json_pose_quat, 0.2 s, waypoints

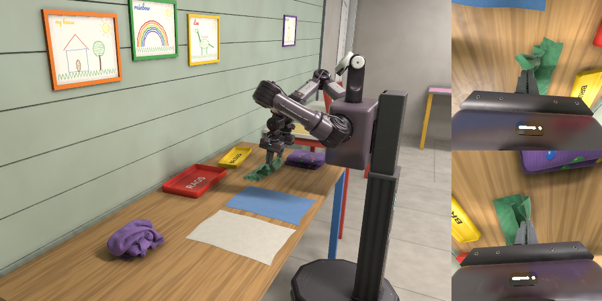R 416 -82 871, 14 4 -99, -99 0 -14, 2. L 417 55 871, 14 -4 -99, 99 0 14, 2. Base. Camera -280 1641 1486, 49 -82 -31, -86 -51 0
{"right": {"position": [0.416, -0.082, 0.871], "rotation": [0.064, -0.705, 0.705, -0.035], "gripper": 0.002}, "left": {"position": [0.417, 0.055, 0.871], "rotation": [0.065, 0.705, 0.705, 0.036], "gripper": 0.002}, "base": [0.000, 0.000, 0.000]}

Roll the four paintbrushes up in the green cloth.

{"right": {"position": [0.400, -0.083, 0.862], "rotation": [0.087, -0.704, 0.702, -0.064], "gripper": 0.000}, "left": {"position": [0.401, 0.054, 0.861], "rotation": [0.091, 0.704, 0.702, 0.064], "gripper": 0.000}}
